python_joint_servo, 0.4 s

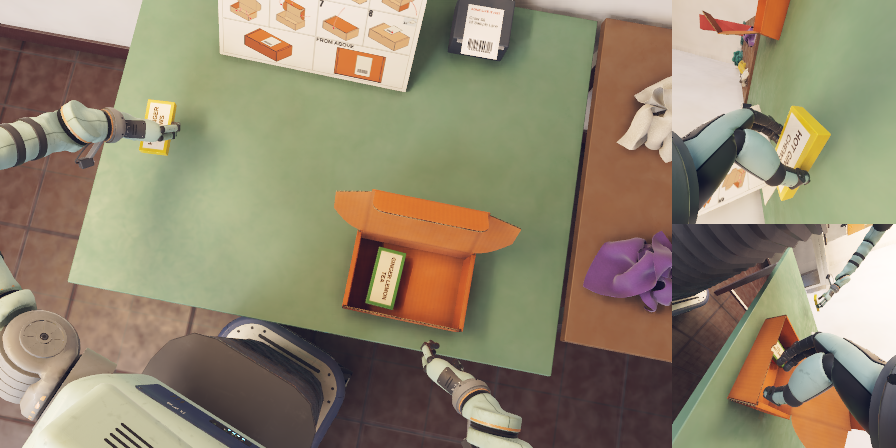R joints 80 91 -124 124 22 5 2, 347 -288 922, 45 0 -89, 1 100 0, 34, tips 13 16 104, 18 62 106, 4 63 105. L joints 48 84 -87 90 -16 17 44, 453 430 871, 41 18 -90, -39 92 0, 50, tips 13 -6 105, 17 -69 105, 3 -69 105. Torso joints 328. Base. Camera 265 -107 2160, 15 9 -98, 51 -86 0
right.servo_j([1.402, 1.587, -2.163, 2.163, 0.380, 0.088, 0.030])
right.gripper.move(0.034)
right.move_thumb(0.013, 0.016, 0.104)
right.move_index(0.018, 0.062, 0.106)
right.move_middle(0.004, 0.063, 0.105)
left.servo_j([0.843, 1.470, -1.523, 1.563, -0.279, 0.294, 0.773])
left.gripper.move(0.050)
left.move_thumb(0.013, -0.006, 0.105)
left.move_index(0.017, -0.069, 0.105)
left.move_middle(0.003, -0.069, 0.105)
torso.move(0.328)
base.move(0.000, 0.000, 0.000)

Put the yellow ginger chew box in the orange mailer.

left.servo_j([0.957, 1.589, -1.651, 1.908, -0.401, 0.226, 0.805])
left.gripper.move(0.036)
left.move_thumb(0.014, -0.032, 0.101)
left.move_index(0.017, -0.053, 0.103)
left.move_middle(0.003, -0.059, 0.103)
